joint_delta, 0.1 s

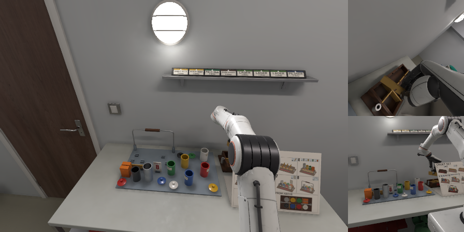R joints 2 42 68 -64 78 64, 769 -160 154, -7 -6 -100, 29 -95 4, 0, tips 21 57 176, 33 78 178, 9 78 178, -14 60 80, -31 60 72. Torso joints 572. Base. Camera 33 164 785, 87 7 -49, 8 -100 0

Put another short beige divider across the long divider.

R533547431475565495500t502519493i499491497m499491496r500500500l501500500 B500500500
